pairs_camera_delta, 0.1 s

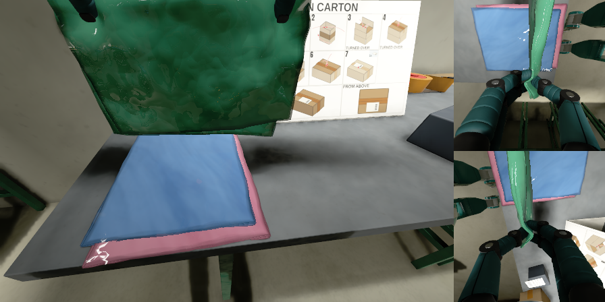R 53 -145 156, 0 76 65, -8 -65 76, 0, tips 0 -9 144, 12 3 146, -12 3 146. L -125 -138 145, -1 76 64, 8 64 -76, 0, tips 0 10 144, 12 -2 145, -12 -2 146. Base. Head -7 40. Camera 235, 0 -76 -65

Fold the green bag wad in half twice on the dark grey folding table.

R: position x=+2 y=-1 z=-1 rotation rx=+0.1 ry=+0.0 rz=+0.0 thumb thumb_x=+0 thumb_y=+22 thumb_z=-12 index index_x=+0 index_y=-20 index_z=-11 middle middle_x=+0 middle_y=-19 middle_z=-11 | L: position x=+0 y=-1 z=-1 rotation rx=+0.1 ry=-0.1 rz=+0.1 thumb thumb_x=+0 thumb_y=-24 thumb_z=-14 index index_x=+0 index_y=+16 index_z=-9 middle middle_x=+0 middle_y=+18 middle_z=-10 | base forward=-5 left=-30 turn_left=+0.0 | head pan=+0.1 tilt=-0.1
